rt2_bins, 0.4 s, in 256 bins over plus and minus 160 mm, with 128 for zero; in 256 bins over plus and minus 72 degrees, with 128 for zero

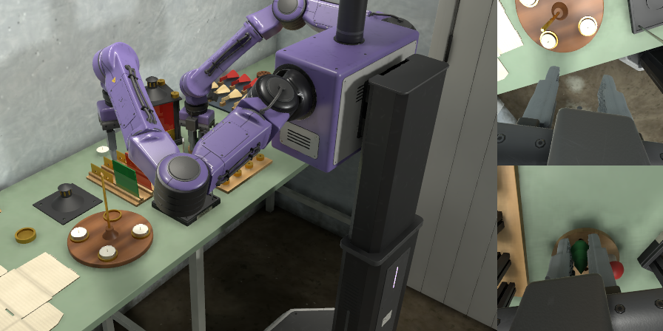R 508 45 35, 0 0 -100, 93 37 0, 20. L 330 430 271, 0 0 -100, -43 -90 0, 46. Base. Camera -627 1095 986, 55 -62 -55, -74 -67 2

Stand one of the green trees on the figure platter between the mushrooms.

0 128 128 121 128 128 128 228 128 128 128 128 128 128 131 128 128 128
